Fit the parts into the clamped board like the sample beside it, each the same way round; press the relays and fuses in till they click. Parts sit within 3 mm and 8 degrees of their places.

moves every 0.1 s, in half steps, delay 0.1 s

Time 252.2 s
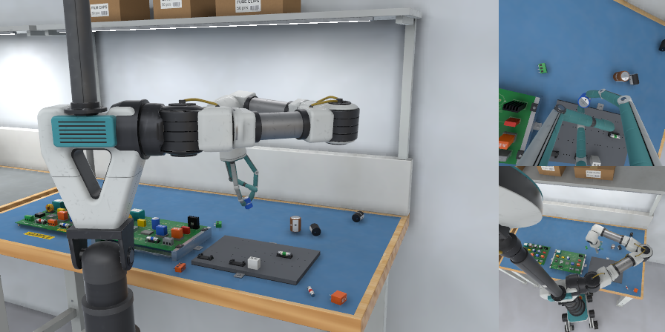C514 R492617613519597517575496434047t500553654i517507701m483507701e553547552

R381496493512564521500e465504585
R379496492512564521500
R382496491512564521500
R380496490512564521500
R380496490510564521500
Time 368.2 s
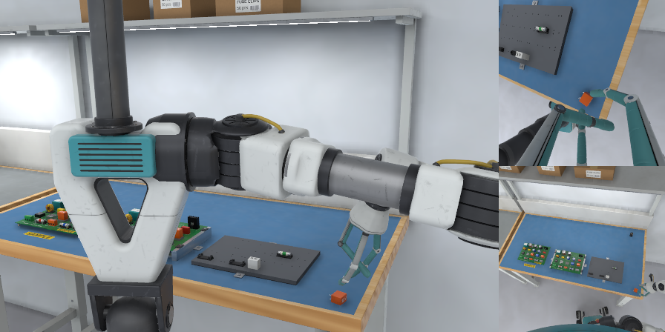C514 R553631513471593524571538441058t500553654i523513700m477513699e579553407

hold
hold
hold
Ri502501500m498501500
hold
Ri502501500
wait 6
R495512497
R492526494
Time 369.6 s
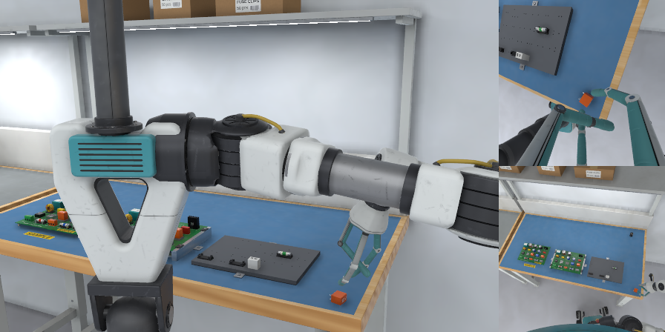C514 R553632514471593524571538441061t500553654i525514700m475514699e579553408

R487538491498500499500
R485542490e499504497
R487540491e500504500
R488534492e498508499
R492526494
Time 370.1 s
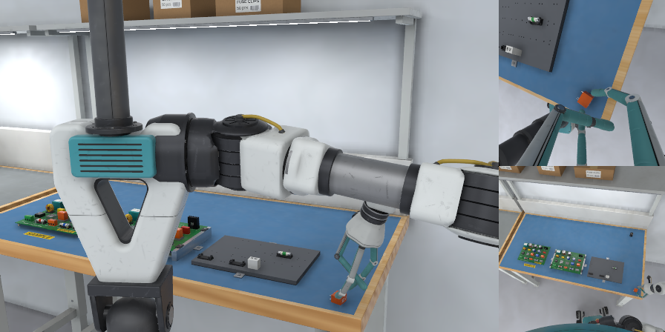C514 R551640512471593524571537441061t500553654i525514700m475514699e580553408

R494520498
hold
hold
R498500499
hold
hold
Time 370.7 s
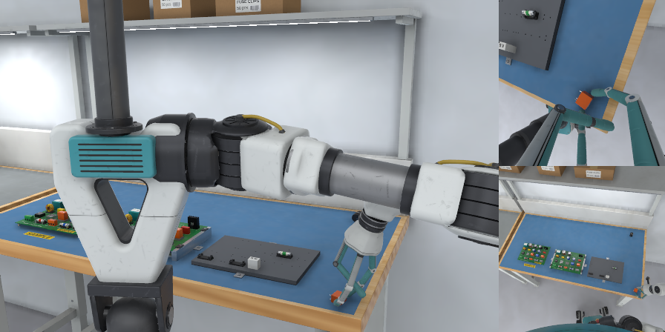C514 R551643512471593524571537441061t500553654i525514700m475514699e580554409

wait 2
Ri495497501m505498501
hold
Ri495497501m505497501
Ri493496500m506496500
Ri493496499m507496499
Ri491496498m508496499
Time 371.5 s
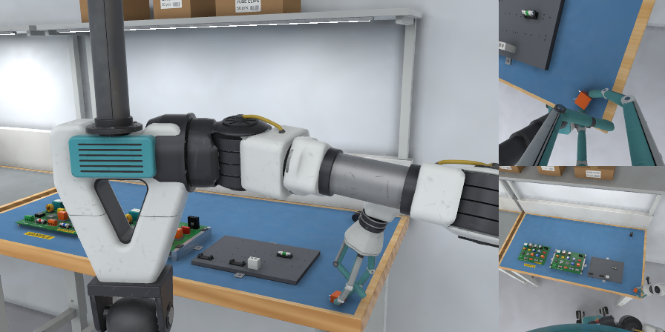C514 R551643512471593524571537441053t500553654i520511701m480511701e580554409

Ri491497498
Ri491498498m507498499
Ri492499498m508499498
hold
hold
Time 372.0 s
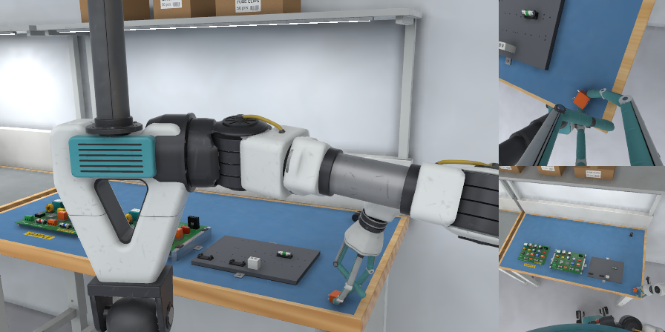C514 R551643512471593524571537441050t500553654i518508701m480509701e580554409

R497490501
R494482501497500501500
R480470511489506505500
R460464523480516508500
R434470539466526510500
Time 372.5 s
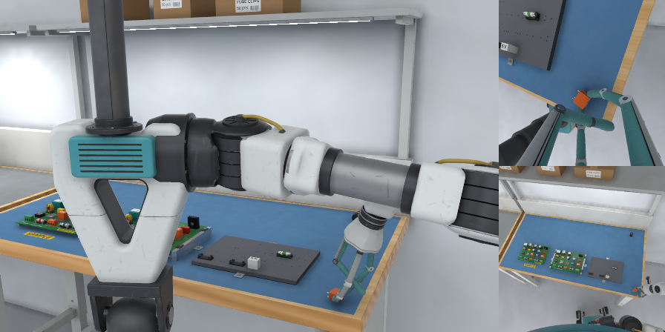C514 R550641512471593522571537440050t500553654i518508701m480509701e580553410

R414480550455536512500
R402490556448540512500
R399494559443542512500
R397496557443542509500
R395496556442544506500
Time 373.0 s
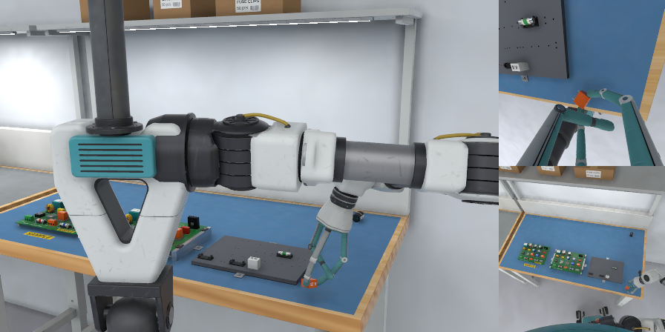C514 R533637520466594501551519416050t500553654i518508701m480509701e591548440

R394496555444542503500e491482686
R395498554444542500500e474484681
R396498555443540497500e460492674
R396498552440540495500e449504662
R394498551440540492500e437512654
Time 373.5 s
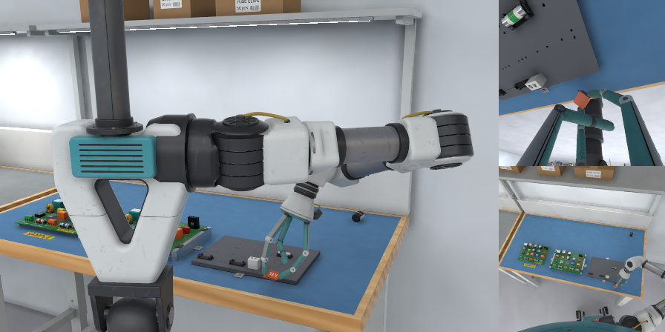C514 R511637531460587473522481404050t500553654i518508701m480509701e588545481

R395500549439538489500e427516647
R395502549440536488500e418520640
R395502549440534485500e410528630
R395502549441532483500e404534618
R398504546442528482500
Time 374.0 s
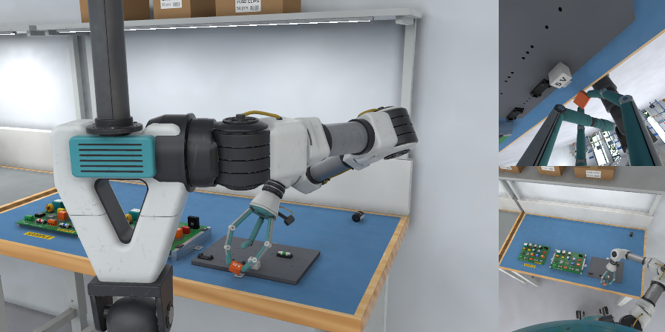C514 R489636540455573448494439421050t500553654i518508701m480509701e572548513

R408506538449524482500
R422510531455520484500
R441516522468514487500
R458522515477510491500
R475518507487506494500
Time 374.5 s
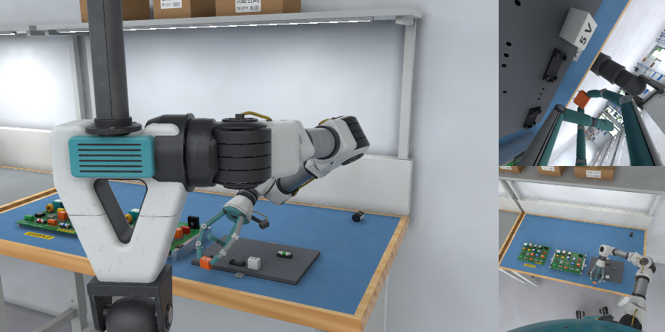C514 R471637547453556431474417450050t500553654i518508701m480509701e552556532

hold
R496502499
hold
hold
hold
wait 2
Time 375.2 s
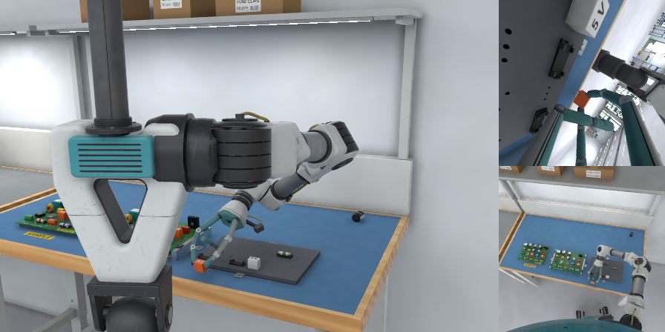C514 R468640548453553430471415456050t500553654i518508701m480509701e548559534

hold
R498498496
hold
hold
R499496497
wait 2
R498508499
R500516500
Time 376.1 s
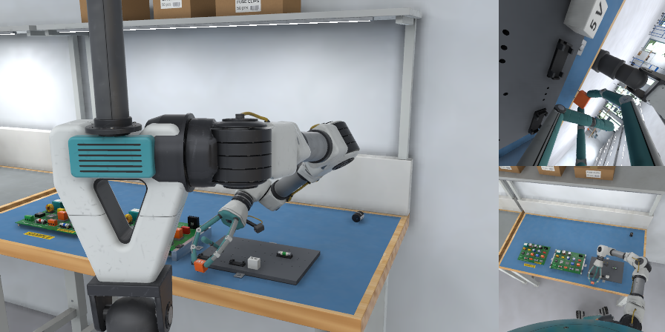C514 R468640548453553430471415456050t500553654i518508701m480509701e548559534

R500518500
R498514499
hold
hold
hold
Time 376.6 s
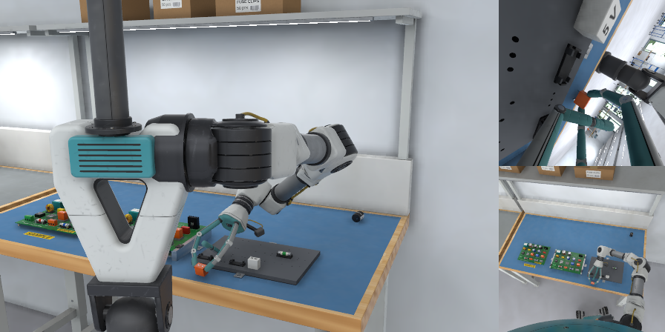C514 R468643548453553430471415456051t500553654i519509701m481510701e548561534

hold
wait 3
R499500497
hold
R500500500
R501500503
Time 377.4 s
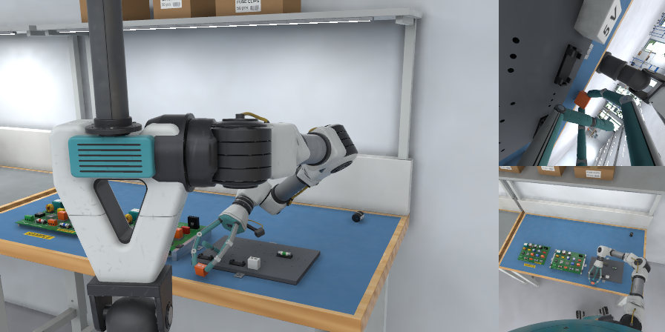C514 R468643548453553430471415456051t500553654i519509701m481510701e548561534

R502500504
R502500504501500498500
R500496500511500491500
R497492498524500483500
R496486495535500478500
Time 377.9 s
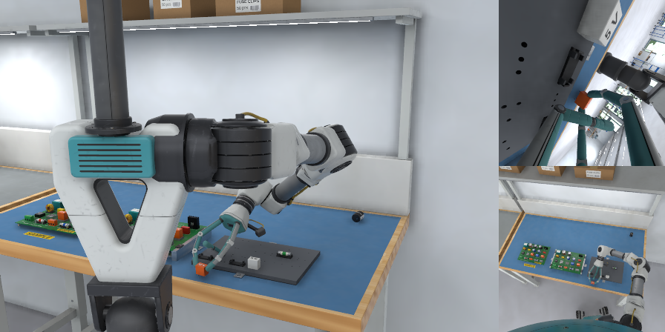C514 R469643549454555430470416455051t500553654i518510701m480511701e548560534

R495486494540500474500
R495486494540500474500e522422489
R493486493540500474500e517424490
R494488491538500473500e515436489
R492488490538500473500e512450489
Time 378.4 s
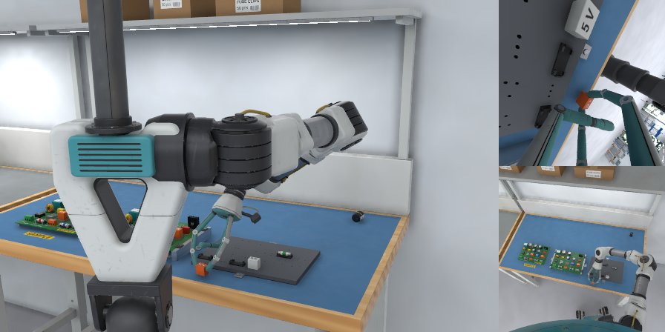C514 R469642550465578448457438435051t500553654i518510701m480511701e553545532

R492490490538500473500
R491490489538500473500
R492490487538500473500e485444504
R492490487540500474500e478452507
R491492489540500474500e473454511
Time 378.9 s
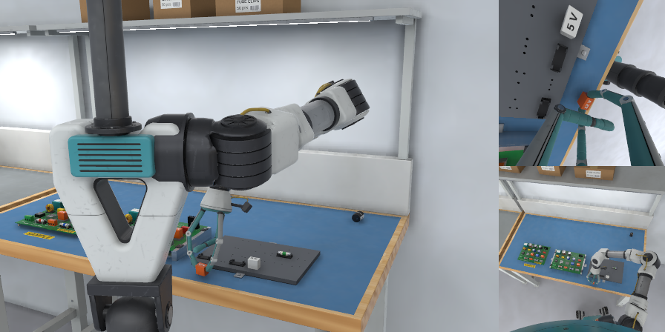C514 R469641549482595473447467422051t500553654i518510701m480511701e552533532

R491494489540500474500
R489494488538500473500
R491494489537500475500e439454526
R491496492527500482500e456470518
R496496495e477492508
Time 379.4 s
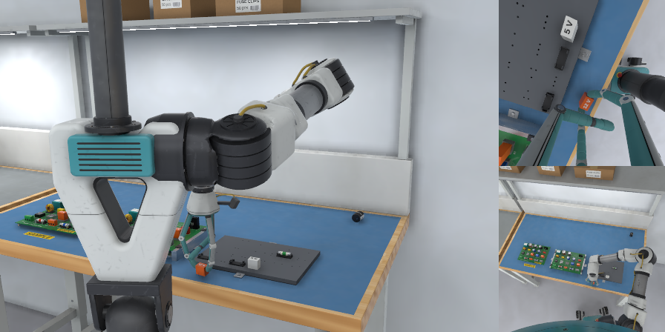C514 R469641549500600501444501417051t500553654i518509701m480510701e543522536

R498490499e501500498
R498480499501500498500e515504493
R499466497e518496488
R498454496e517484485
R497462498e512488489
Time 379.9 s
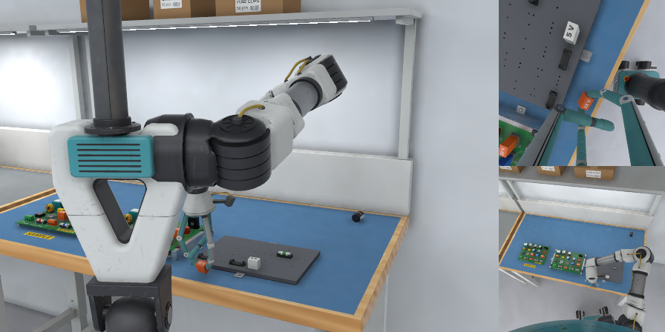C514 R469638549505600507445509417051t500553654i518509701m480510701e541520536

Re510492492
hold
R498498499
hold
hold
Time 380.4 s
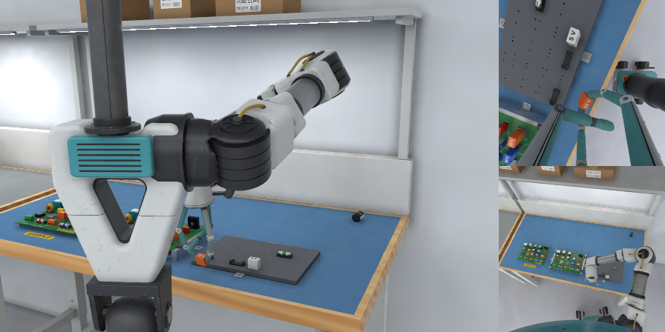C514 R469634549505600507445509417051t500553654i518509701m480510701e542518535

hold
R480484522497498501500
R459472549493498503500
R435464579487496505500
R420464598484494509500
R412466609483492510500
